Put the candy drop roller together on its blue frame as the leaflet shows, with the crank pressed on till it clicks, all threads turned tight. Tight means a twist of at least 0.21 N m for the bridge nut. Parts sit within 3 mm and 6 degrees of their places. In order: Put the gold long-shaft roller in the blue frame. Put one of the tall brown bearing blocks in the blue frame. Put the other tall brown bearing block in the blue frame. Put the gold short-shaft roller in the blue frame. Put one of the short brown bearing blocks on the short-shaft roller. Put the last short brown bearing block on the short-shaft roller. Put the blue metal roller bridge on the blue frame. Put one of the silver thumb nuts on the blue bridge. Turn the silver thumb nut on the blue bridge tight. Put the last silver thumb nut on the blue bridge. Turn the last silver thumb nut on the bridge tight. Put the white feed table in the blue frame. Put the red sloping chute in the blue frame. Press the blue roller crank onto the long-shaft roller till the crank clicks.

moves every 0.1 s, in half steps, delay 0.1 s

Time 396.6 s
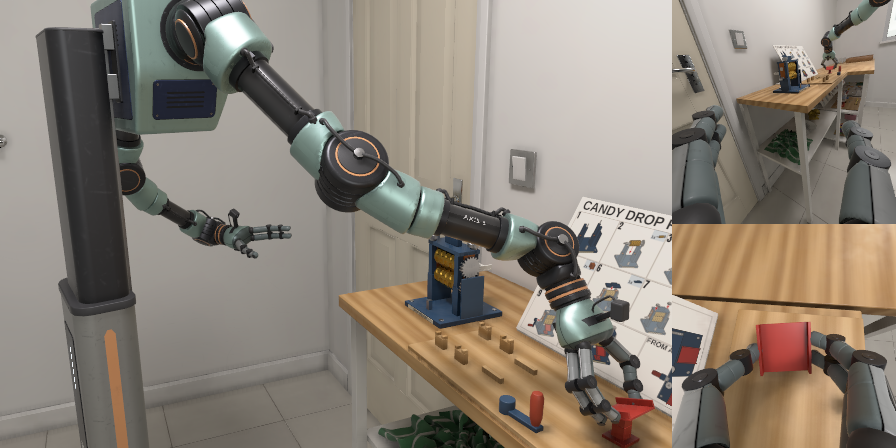C513 R595603428531581450414501448049t500467645i512534646m488534646e503526460 L451598626586502449449519416126t500575645i512426647m488426647e362545611

Rt500523494i500480496m500480496
Rt500521494i500481496m500482496
R496494500t500519495i500483496m500483497
R490484508500496500500i500483497m500484497
R483474521500492498500t500519496i500484497
R468476539500486498500t500518496
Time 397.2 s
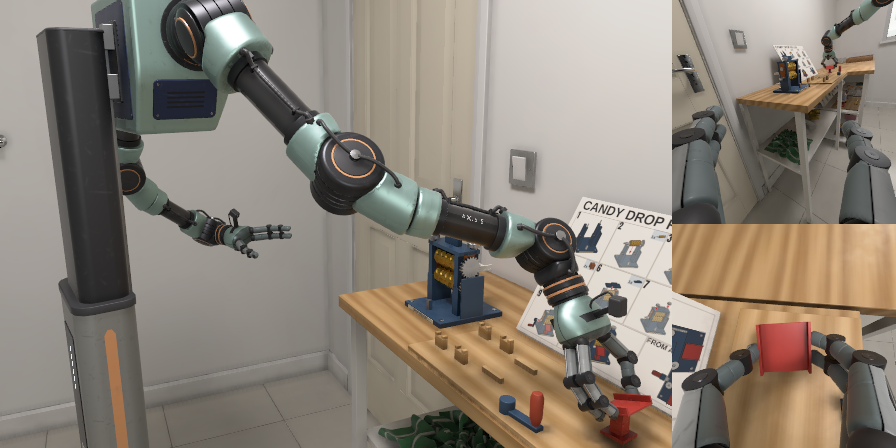C513 R594601429532580450415501447050t500467645i512534646m488534646e502526458 L451598626586502449449519416126t500575645i512426647m488426647e362545611

R454484558500478500500
R445488570500474500500
R437490583500472500500i500485497m500485497
R437490585500472500500m500486497
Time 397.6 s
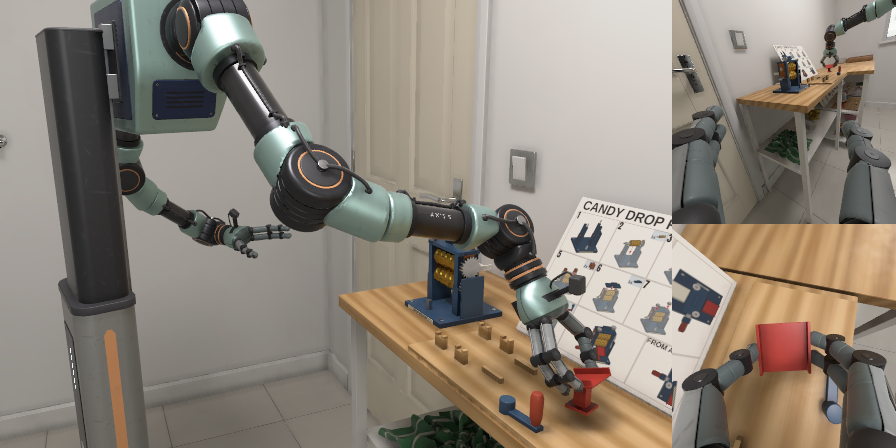C513 R584598442541580456425501433050t500466645i512534647m488534646e489529447 L451598626586502449449519416126t500575645i512426647m488426647e362545611

R437490585500470500500
R439490583502470502500
R439490585500470502500
R443490584500470500500
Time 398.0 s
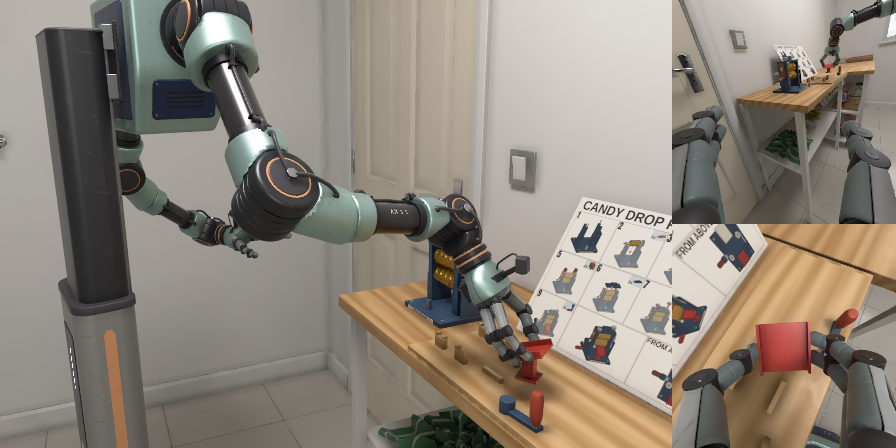C513 R571596461549580466442501418050t500466645i512534647m488534646e477531441 L451598626586502449449519416126t500575645i512426647m488426647e362545611

R447488586500468500500
R450488590500466500500
R454488592500468500500
R458488592502468500500
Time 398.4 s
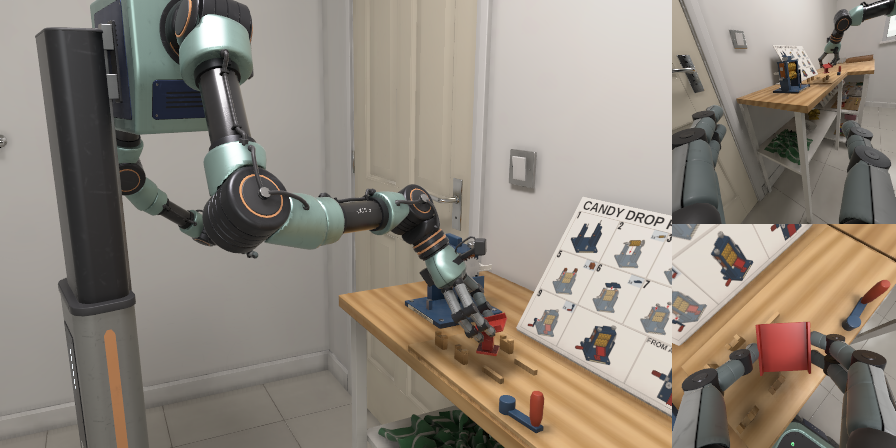C513 R560594480556580478463500407050t500466645i512534647m488534646e467536443 L451598626586502449449519416126t500575645i512426647m488426647e362545611

R460488596502466500500
R466488595500464500500
R472486597500464500500
R478486599500464500500
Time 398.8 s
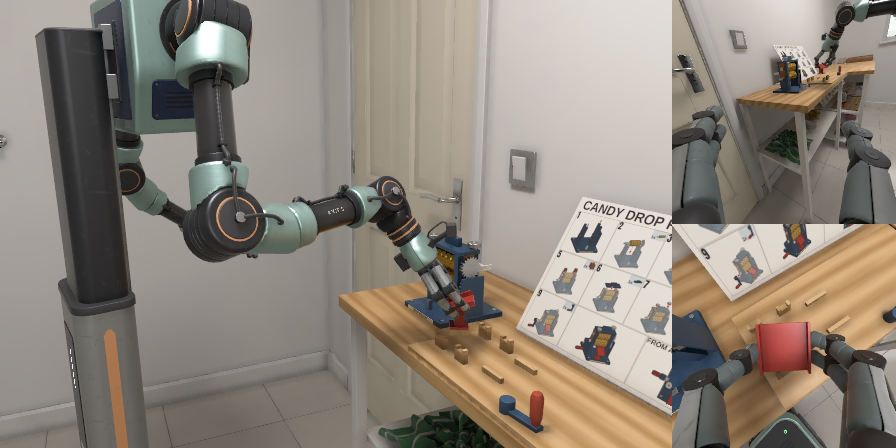C513 R552592502559580494489501401050t500466645i512534647m488534646e457544453 L451598626586502449449519416126t500575645i512426647m488426647e362545611

R482488597500464500500
R486488601502464500500
R488488599500464500500
R488486595500464500500
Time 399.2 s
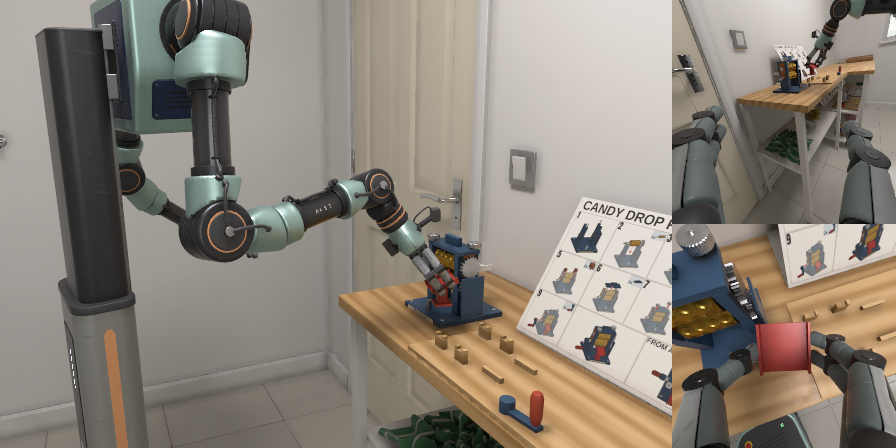C513 R548589524559580509515500401050t500466645i512534647m488534646e450550470 L451598626586502449449519416126t500575645i512426647m488426647e362545611

R488490589500466500500
R491508570502472500500
R494524552502480500500
R495534526502490500500
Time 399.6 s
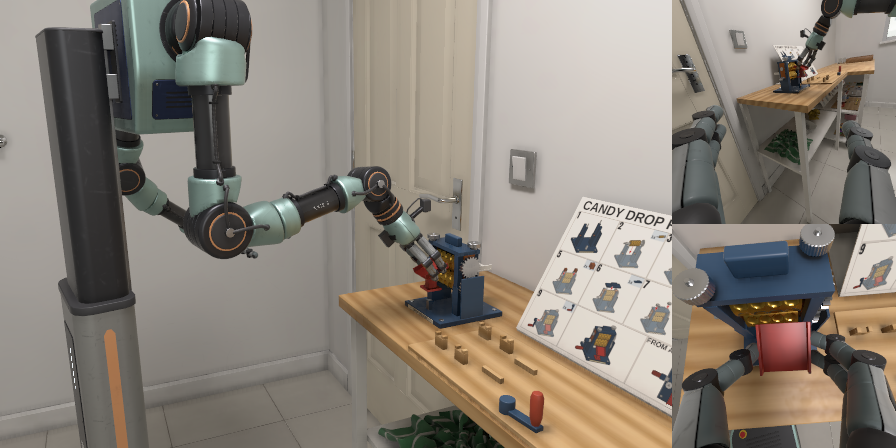C513 R546590542555580522537500407050t500466645i512534647m488534646e448552485 L451598627586502449449519416126t500575645i512426647m488426647e362545611

R498532508
R498520498
R498504496500500500500
hold
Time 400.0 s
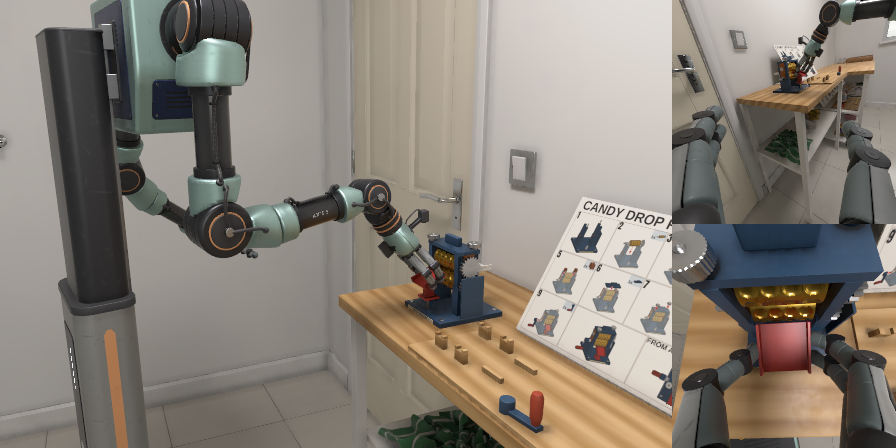C513 R546596545555580524540501408050t500466645i512534647m488534646e447552488 L451598626586502449449519416126t500575645i512426647m488426647e362545611

R500498498
hold
R502500500
R504500500
R504504498498500500500
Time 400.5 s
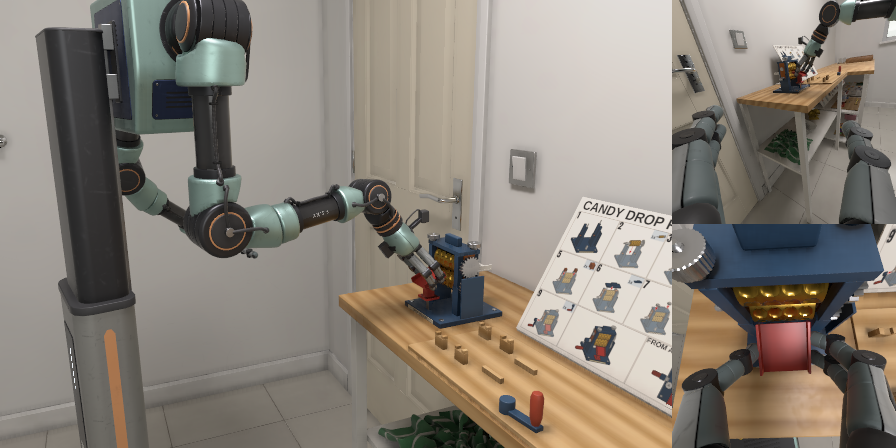C513 R546596545555580524540500408050t500466645i512534647m488534646e447552488 L451598626586502449449519416126t500575645i512426647m488426647e362545611

R500508498
R498508498
R498508498
R500510498
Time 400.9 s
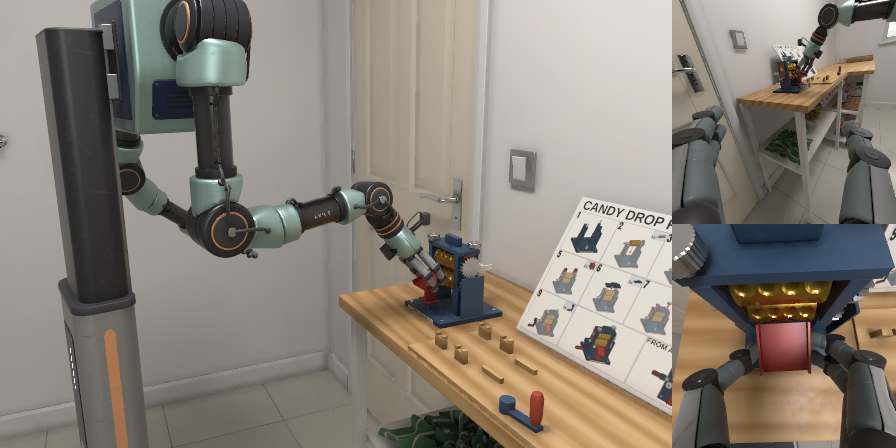C513 R546597545554581523540500408050t500466645i512534647m488534646e448552488 L451598626586502449449519416126t500575645i512426647m488426647e362545611

R500510498
R500508498
R498508498
R498510498
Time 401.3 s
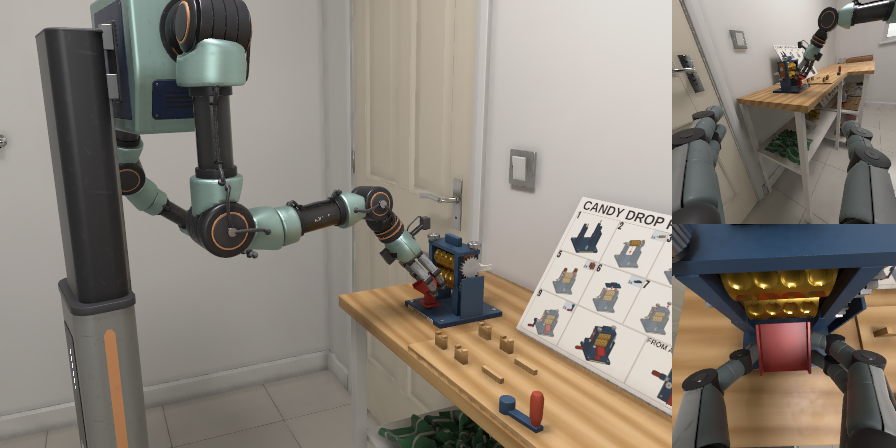C513 R547600545554581523540500408050t500466645i512534647m488534646e448552488 L451598626586502449449519416126t500575645i512426647m488426647e362545611

R498510498
R500510498
R500508498
R500504498
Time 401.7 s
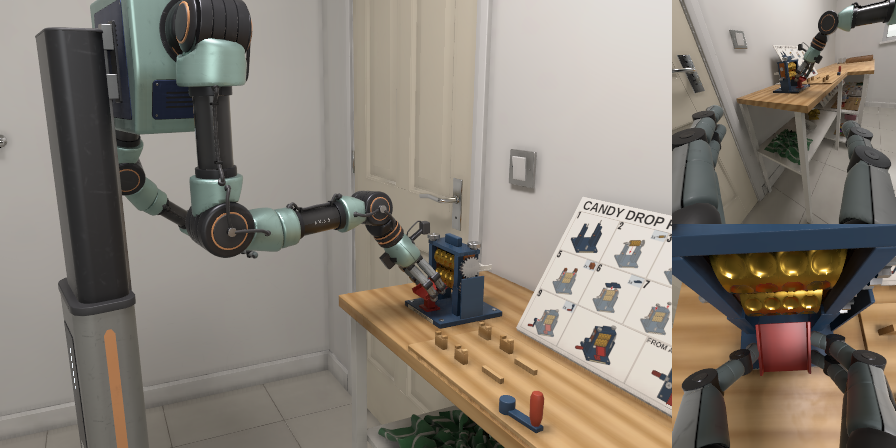C513 R546602545554581523540500408050t500466645i512534647m488534646e448552488 L451598626586502449449519416126t500575645i512426647m488426647e362545611

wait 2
Rt500513497i500489498m500489498
Rt500505500i500496500m500496500
Rt500499500i500501500m500501500
Rt500498500i500502500m500502500
Rt500497500i500503500m500503500
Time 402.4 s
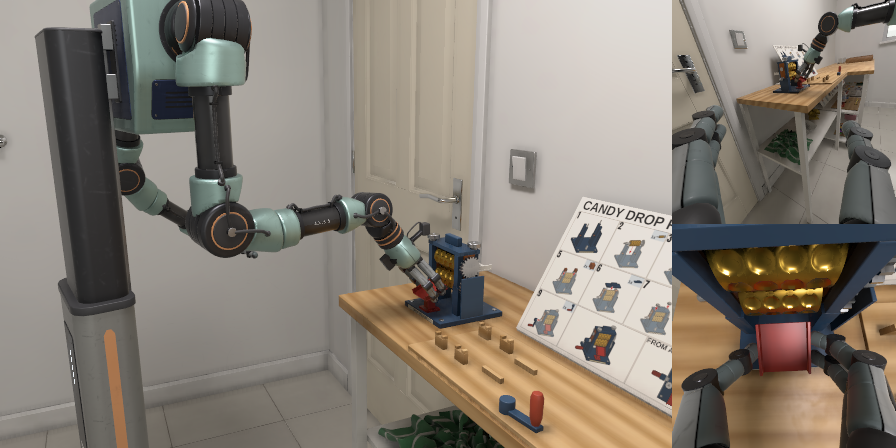C513 R547602545555580523540500408052t500466645i512534647m488534646e448552488 L451598626586502449449519416126t500575645i512426647m488426647e362545611

Rt500496500i500504500m500504500
Rt500495500i500504500m500505500
Rm500503500
hold
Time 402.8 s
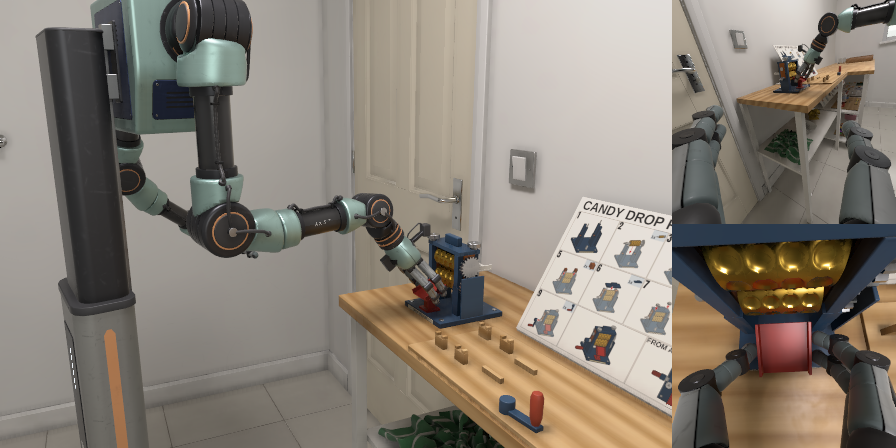C513 R547603545554581523540500408059t500462645i512538647m488538646e448552488 L451598626586502449449519416126t500575645i512426647m488426647e362545611

hold
R498496498
R496480496
R496462492500498500500t500504500i500496500m500496500
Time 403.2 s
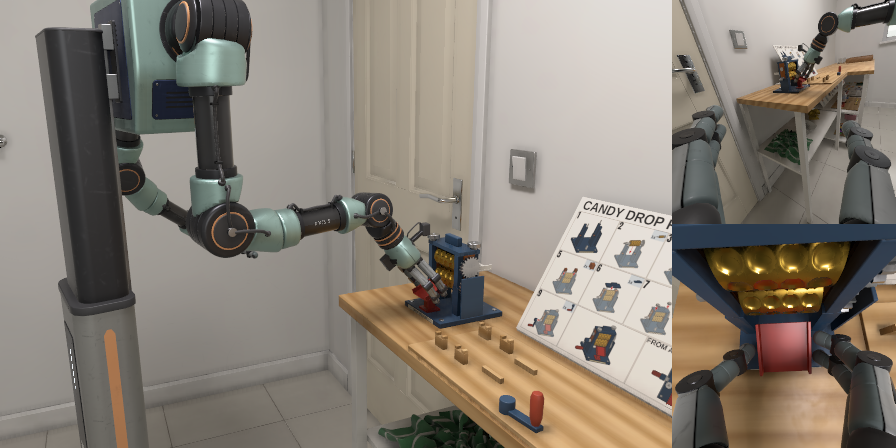C513 R546602545554581523540500408064t500459645i512540647m488540646e448552488 L451598626586502449449519416126t500575645i512426647m488426647e362545611

R495452480496492500500t500512500i500488500m500488500
R496452460492484502500t500512500i500488500m500488500
R505470432484468505500t500512500i500488500m500488500
R512492407476456507500t500508498i500494499m500494499
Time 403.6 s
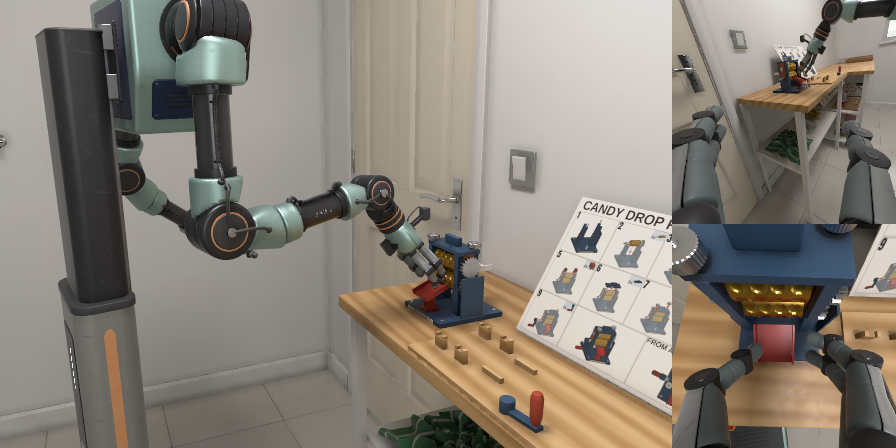C513 R546593539551582525548496413044t500469646i512530647m488530647e449552482 L451598627586502449449519416126t500575645i512426647m488426647e362545611

R518502391472448507500t500503500i500497500m500497500
R519504385472444509500t500508498i500494499m500494499
R517506385470444509500t500516495i500487497m500487497
R517504387470444509500t500503500i500497500m500498500
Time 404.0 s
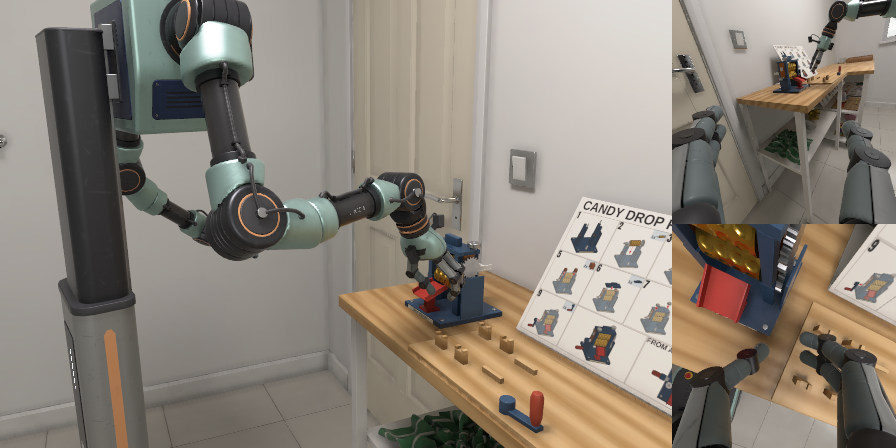C513 R550594515537590524579484441029t500477644i512524646m488524646e465543454 L451598626586502448449519416126t500575645i512426647m488426647e362545611

R517504387470442509500t500494502i500503501m500503501
R515504387470444507500
R515504385470442507500
R515504385470442509500
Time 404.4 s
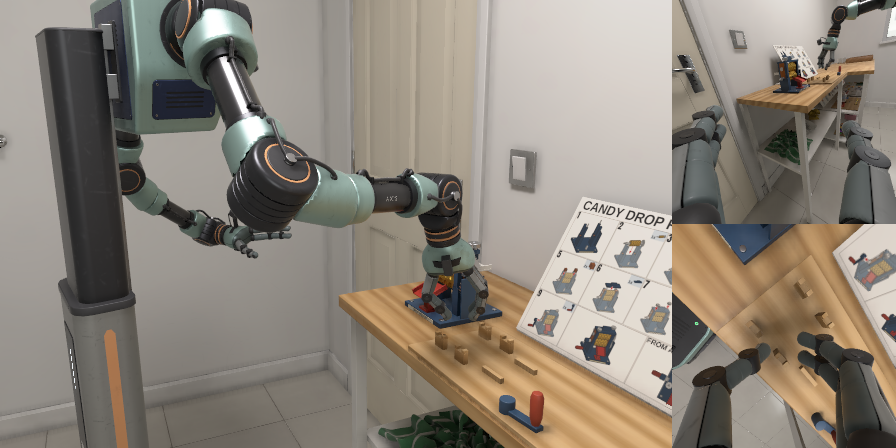C513 R553595494524596517595480478029t500477645i512523646m488523646e477526435 L451598626586502449449519416126t500575645i512426647m488426647e362545611

R517504385468442509500
R516506389470444507500
R514506395470446507500
R512504403472452507500
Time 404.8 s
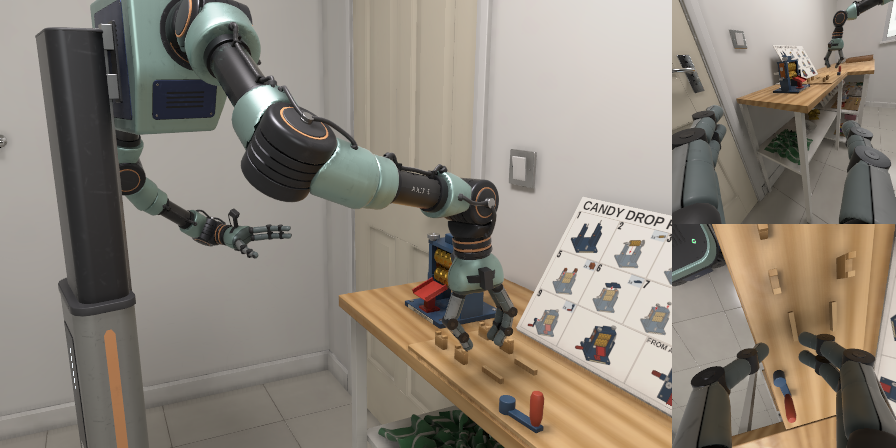C513 R558597466513599501595487529032t500475645i512524647m488524646e484515428 L451598626586502449449519416126t500575645i512426647m488426647e362545611

R511504416476458505500
R507506430480464505500
R504512452486476503500
R503516472492486502500
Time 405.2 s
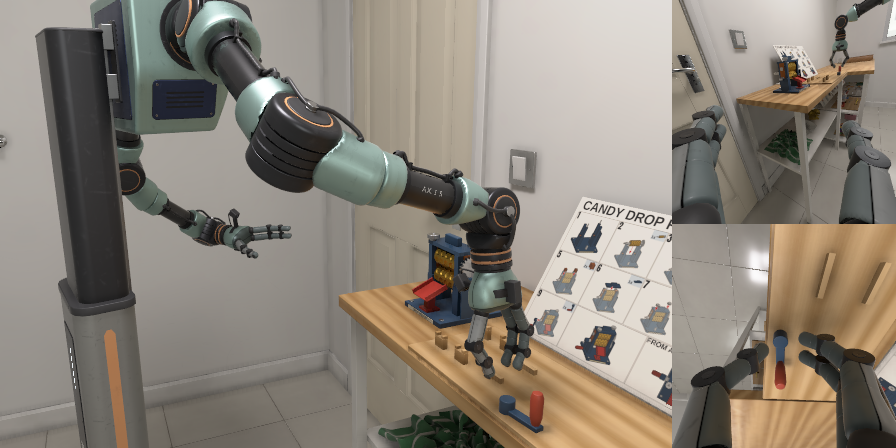C513 R560599448510599488582498557032t500475645i512524647m488524646e485512427 L451598626586502449449519416126t500575645i512426647m488426647e362545611

R500512488
hold
R498498500
hold
R498500500
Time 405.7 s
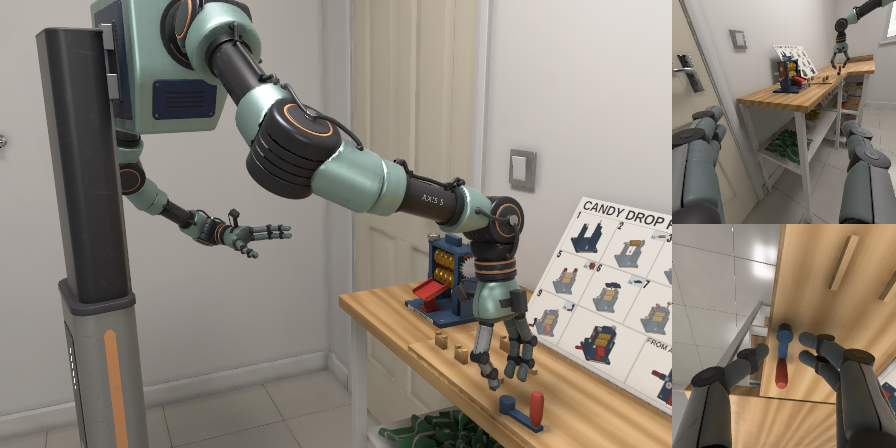C513 R561601446510599487580500560032t500475645i512524647m488524646e485514429 L451598626586502449449519416126t500575645i512426647m488426647e362545611

R498512498500500498500
R500524498
R500534498
R500534498
